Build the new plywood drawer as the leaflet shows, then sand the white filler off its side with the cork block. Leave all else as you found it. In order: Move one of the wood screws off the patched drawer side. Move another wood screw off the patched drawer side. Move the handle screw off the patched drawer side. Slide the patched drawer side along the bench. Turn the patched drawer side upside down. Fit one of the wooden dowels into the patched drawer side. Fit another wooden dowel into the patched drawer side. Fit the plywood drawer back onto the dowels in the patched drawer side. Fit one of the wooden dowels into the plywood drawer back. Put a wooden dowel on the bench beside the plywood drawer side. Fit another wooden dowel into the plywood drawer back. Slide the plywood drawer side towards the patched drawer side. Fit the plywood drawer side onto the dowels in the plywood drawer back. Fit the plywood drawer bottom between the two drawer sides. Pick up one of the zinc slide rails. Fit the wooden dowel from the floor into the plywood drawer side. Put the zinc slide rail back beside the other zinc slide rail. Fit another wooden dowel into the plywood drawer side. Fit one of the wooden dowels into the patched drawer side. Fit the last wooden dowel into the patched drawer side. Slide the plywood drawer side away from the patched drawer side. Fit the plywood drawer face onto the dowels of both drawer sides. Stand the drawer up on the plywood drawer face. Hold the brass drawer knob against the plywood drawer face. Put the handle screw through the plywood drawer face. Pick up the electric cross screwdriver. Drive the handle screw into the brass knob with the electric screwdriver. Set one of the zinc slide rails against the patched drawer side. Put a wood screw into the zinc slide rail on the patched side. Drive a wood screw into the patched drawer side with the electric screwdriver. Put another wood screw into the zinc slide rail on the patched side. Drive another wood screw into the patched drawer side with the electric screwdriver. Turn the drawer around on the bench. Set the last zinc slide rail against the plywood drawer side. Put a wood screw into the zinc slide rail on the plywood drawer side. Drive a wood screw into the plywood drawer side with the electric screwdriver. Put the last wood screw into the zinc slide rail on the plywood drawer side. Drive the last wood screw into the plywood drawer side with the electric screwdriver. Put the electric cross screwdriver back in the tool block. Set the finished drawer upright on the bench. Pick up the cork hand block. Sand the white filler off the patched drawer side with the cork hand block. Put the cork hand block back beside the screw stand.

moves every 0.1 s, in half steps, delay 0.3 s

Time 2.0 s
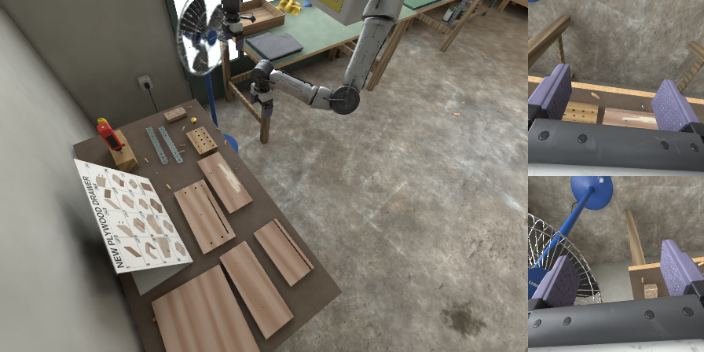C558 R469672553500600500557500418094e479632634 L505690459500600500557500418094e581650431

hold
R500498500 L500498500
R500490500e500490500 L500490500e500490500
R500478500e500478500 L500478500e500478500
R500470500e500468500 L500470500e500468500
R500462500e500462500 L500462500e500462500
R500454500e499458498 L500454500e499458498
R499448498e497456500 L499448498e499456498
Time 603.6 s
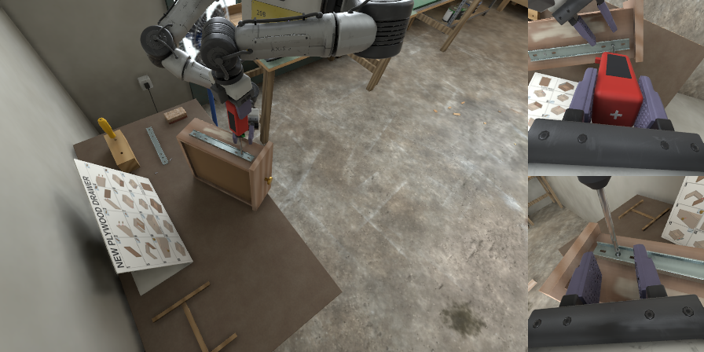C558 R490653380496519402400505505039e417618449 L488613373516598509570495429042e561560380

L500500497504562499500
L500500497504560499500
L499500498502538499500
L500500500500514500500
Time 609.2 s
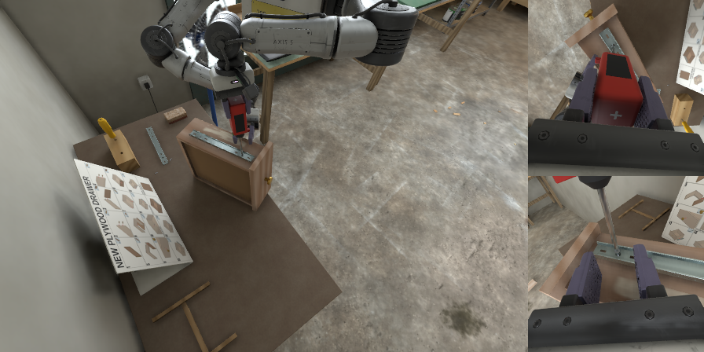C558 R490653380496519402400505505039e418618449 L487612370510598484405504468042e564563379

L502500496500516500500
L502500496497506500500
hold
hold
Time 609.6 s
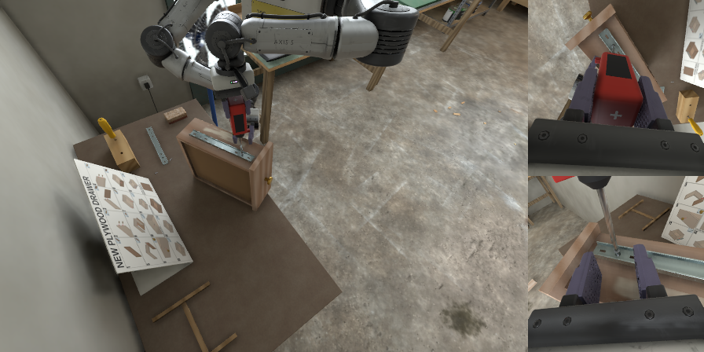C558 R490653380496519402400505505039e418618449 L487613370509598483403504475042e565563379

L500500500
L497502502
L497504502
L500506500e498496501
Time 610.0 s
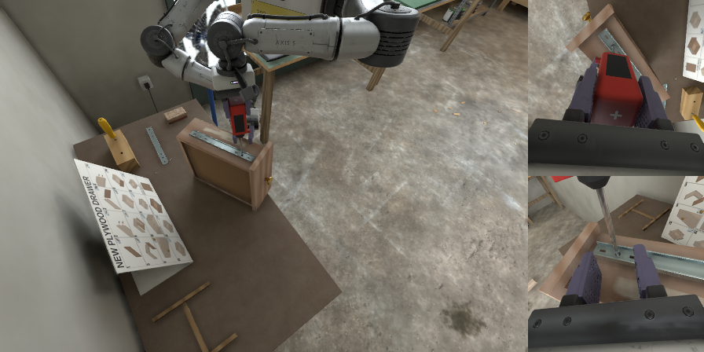C558 R490653380496519402400505505039e418618449 L488613370508598483403504478042e566564379

L502508499e498496501
L502510499
L500512500
L500514500
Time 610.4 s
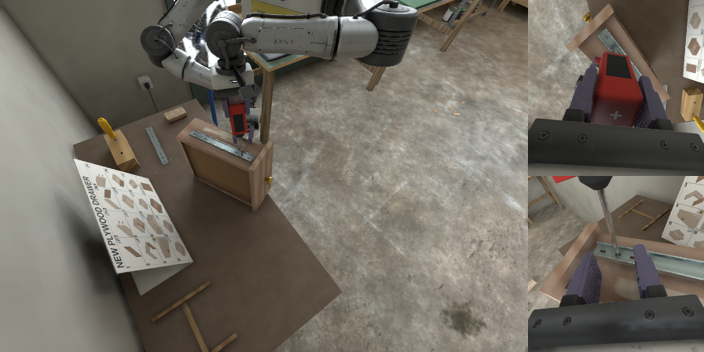C558 R490653380496519402400505505039e418618449 L487613370509598483403504478042e565563379

L502516499
hold
L502518499
hold
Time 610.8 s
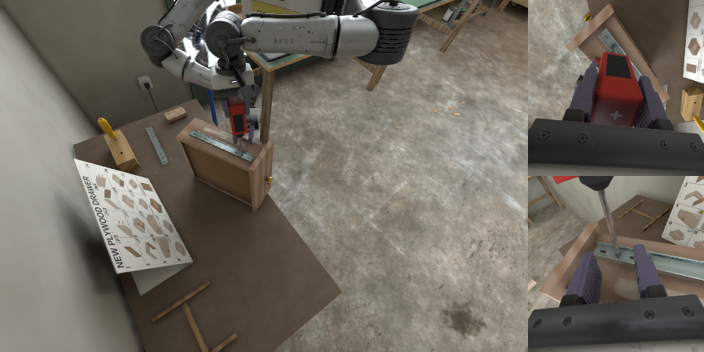C558 R490653380496519402400505505039e418618449 L487613370509598483403505478042e565563379

L502518499
L502518499
L502518499
hold
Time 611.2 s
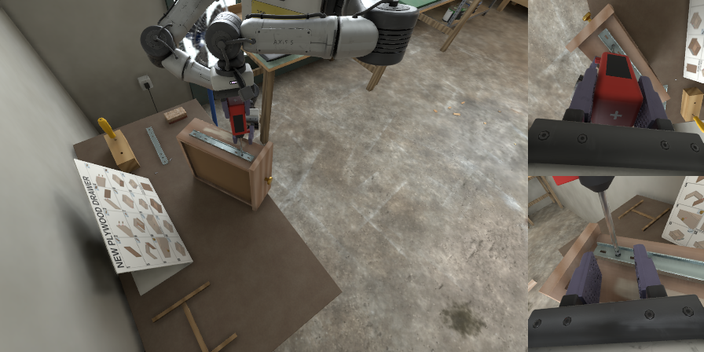C558 R490653380496519402400505505039e418618449 L487613370509598483403505477042e565563379

L503518500
hold
L502518499
L502518499
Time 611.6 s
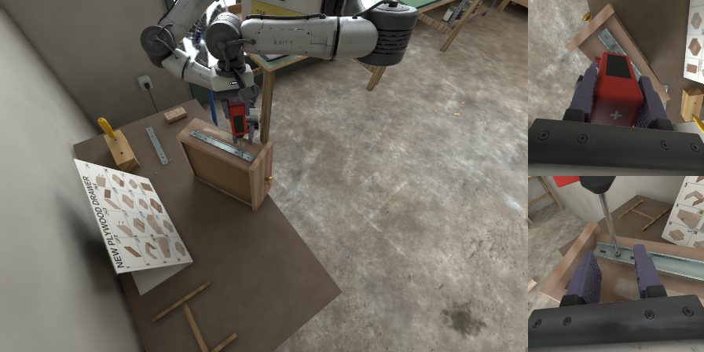C558 R490653380496519402400505505039e418618449 L487613370509598483403505477042e565563379

hold
L502518499
L502518499
hold
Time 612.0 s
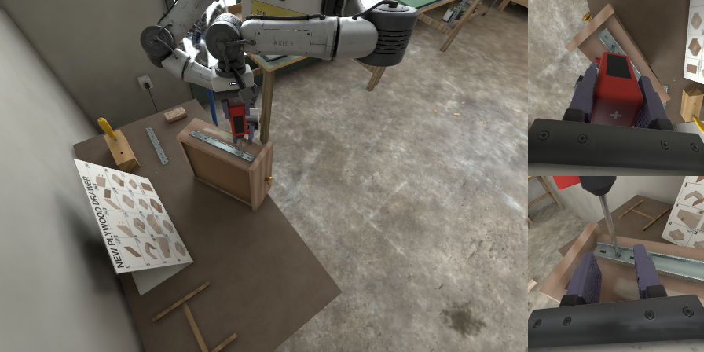C558 R490653380496519402400505505039e418618449 L487614370509598483403505477042e565563379

hold
L503518500
hold
L502520499
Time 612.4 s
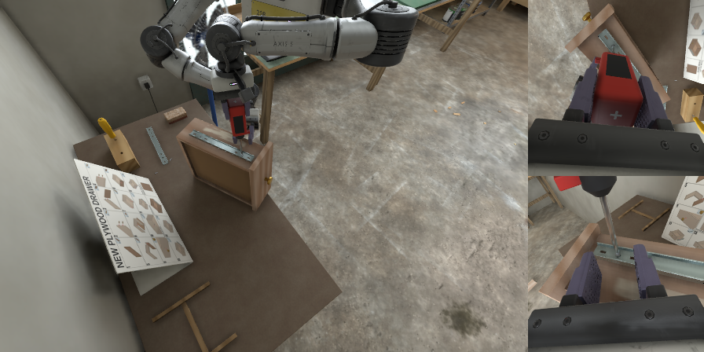C558 R490653380496519402400505505039e417618449 L487614370509598483403505477042e565564379

hold
hold
hold
L501522502
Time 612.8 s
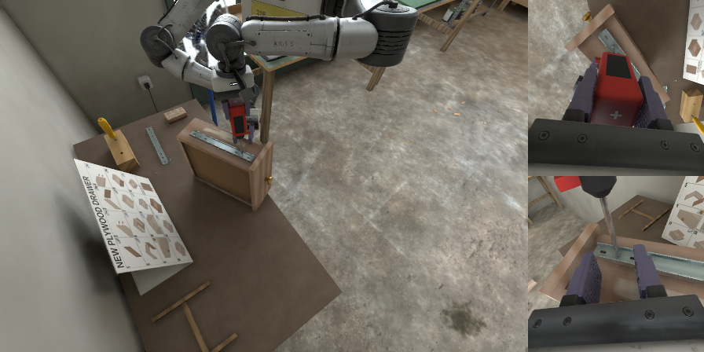C558 R490653380496519402400505505039e417618449 L487614370509598483403505477042e565564379

hold
hold
hold
L502520499
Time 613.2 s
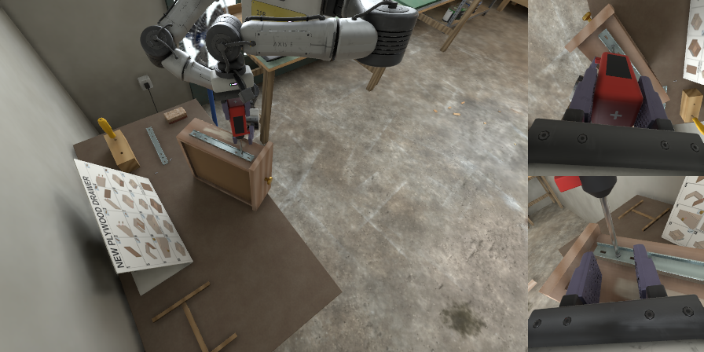C558 R490653380496519402400505505039e418618449 L487614370509598483403505476042e565564379

hold
hold
hold
hold
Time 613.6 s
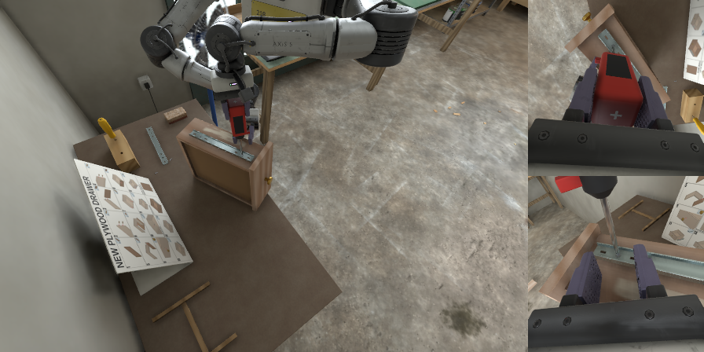C558 R490653380496519402400505505039e418618449 L487614370509598483403505477042e564564379

L503520500
hold
L502522499
hold
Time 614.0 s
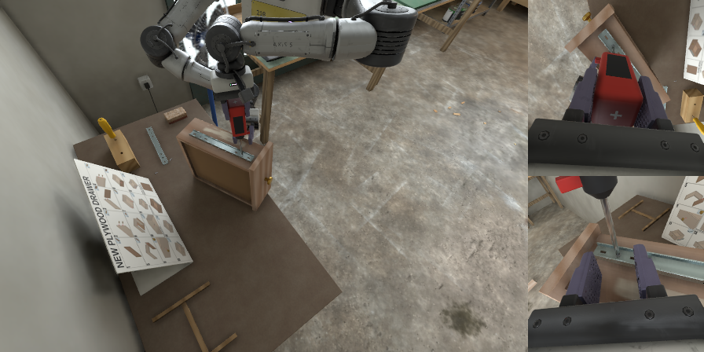C558 R490653380496519402400505505039e417618449 L487614370509598483403505476042e564564379

hold
L503522500
hold
hold
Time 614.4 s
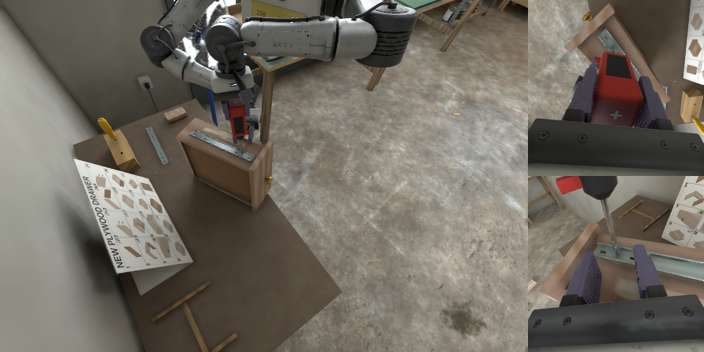C558 R490652380496519402400505505039e417618449 L487614370509598483403505476042e564564379

L502524499
hold
hold
L503524500
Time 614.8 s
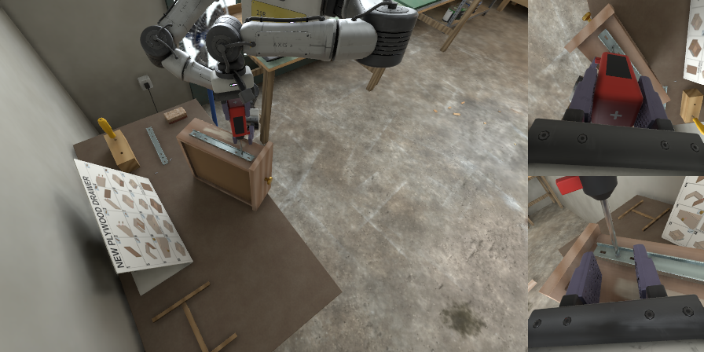C558 R490653380496519402400505505039e417618449 L487614370509598483403505476042e565564379

hold
L503526500
hold
hold
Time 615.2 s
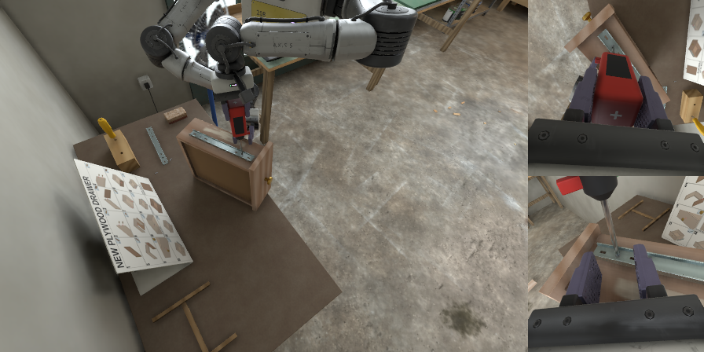C558 R490653380496519402400505505039e417618449 L487615370509598483403505476042e564564379

hold
hold
hold
hold
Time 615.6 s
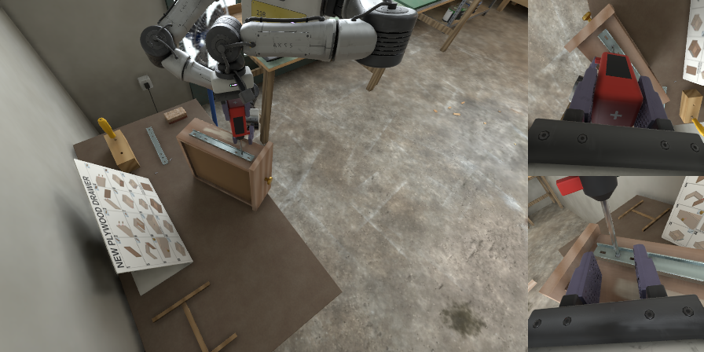C558 R490652379496519402400505505039e417618449 L487615370509598483403505476042e564564379

hold
hold
L501516502
L501506502
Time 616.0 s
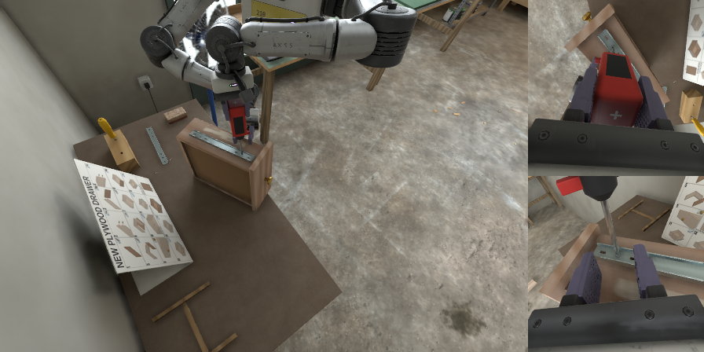C558 R490652380496519402400505505039e417618449 L487615370509598483403505476042e564564379

L500496500
L499486498
L499476498
L499474498
L498484501
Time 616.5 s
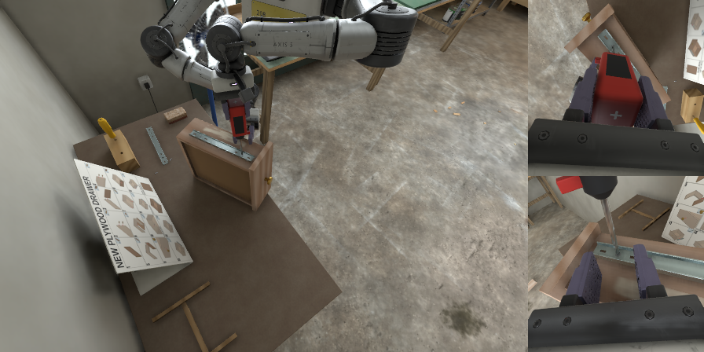C558 R490653380496519402400505505039e417618449 L487615371509598482403505477042e565564379

L498494501
hold
L500498500
R500496500 L500494500
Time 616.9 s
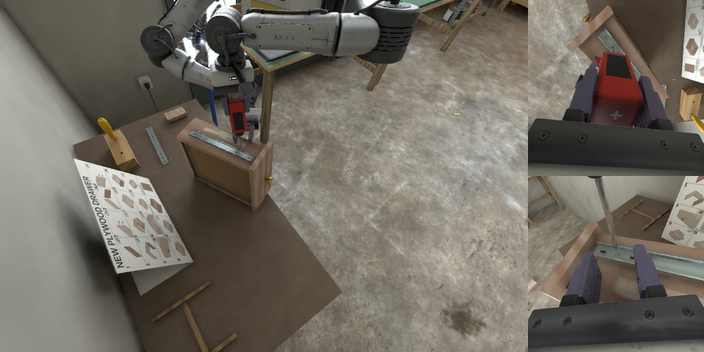C558 R490652380496519402400505505039e417618449 L487610370508598482403504478042e565562380

R500472500 L500470500
R499444498 L498442501e499468508
R499422498 L497420500e497456512
R499418498 L499416498e498456514
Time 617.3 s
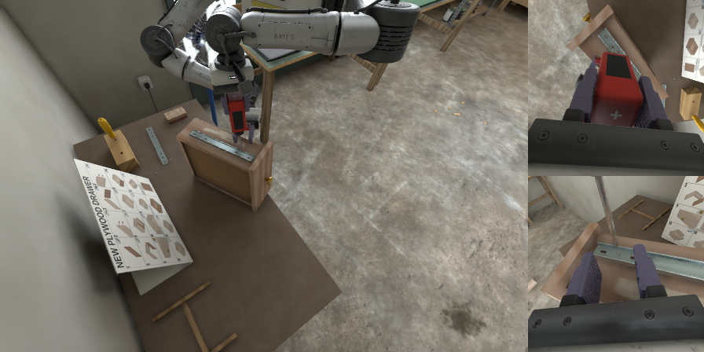C558 R490652380496519402400505505039e417618449 L487609371508598482403504478042e565562380

R500446500 L500444500
R500480500 L500478500
hold
hold
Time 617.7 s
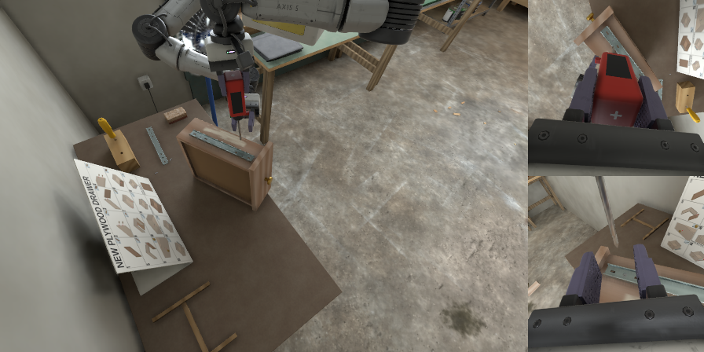C558 R490636380496519402400505505039e415610447 L487593371508598482403504478042e564554382

B499501501
B494504511
B485509527
B475515545
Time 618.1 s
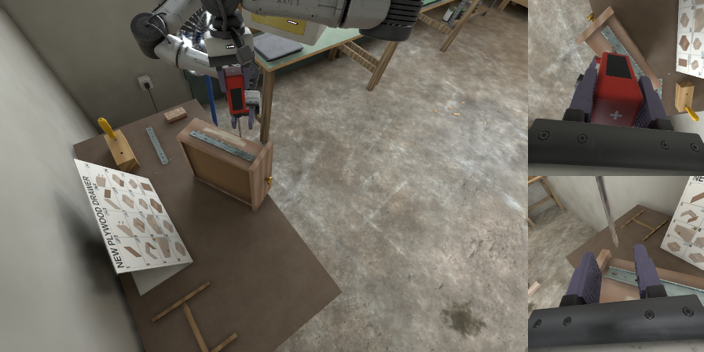C558 R490635380496519402400505505039e415608447 L487593371508598482403504478042e564553382

B468520557
B466523561
B469524557
B476521546
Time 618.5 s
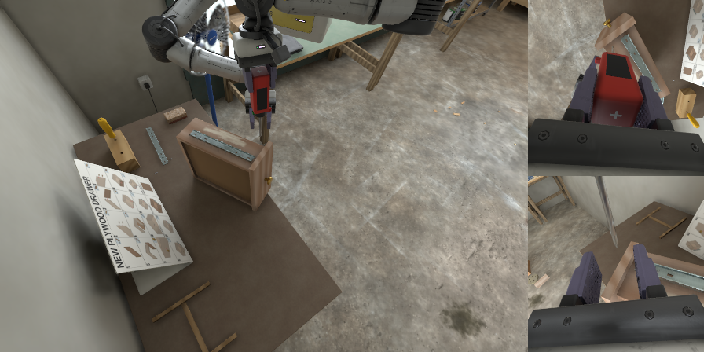C558 R509635382505519402400505496039e425608443 L507593372510598483405504468042e579553389

B485513529
B495504511
hold
hold
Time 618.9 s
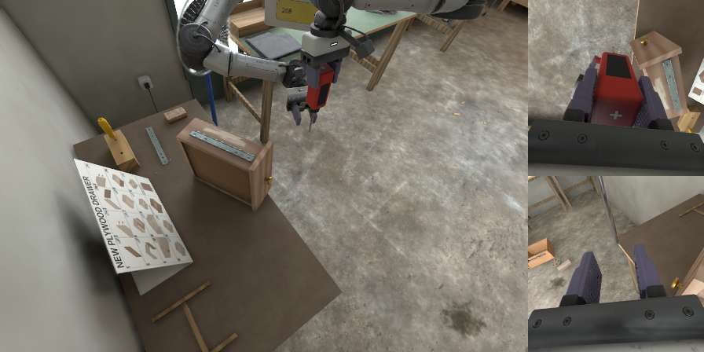C558 R543635389520519404402505480039e451608435 L542593379513598485411504454042e611553408

hold
hold
hold
hold
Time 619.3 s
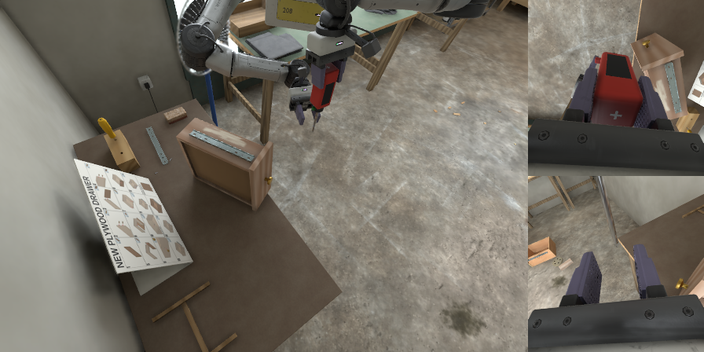C558 R543635389521519404402505480039e453608434 L542593379513598485412504454042e614553410

hold
R492518499497508500510 L538498494
R483540497496520501500 L577498486
R478566497491530502500 L596498482
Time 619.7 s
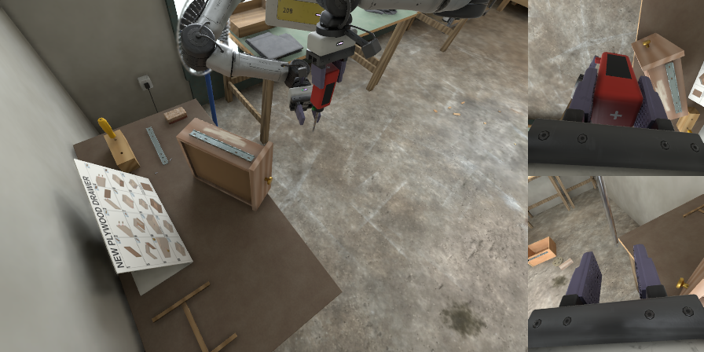C558 R543635389521519404402505480039e453608434 L542593379513598485412504454042e614553410

R468582496488538501500 L588498485e573506518
R460590497488542501500 L553498491e545500514
R462588498488544501500 L518498497
R462590498488544504500
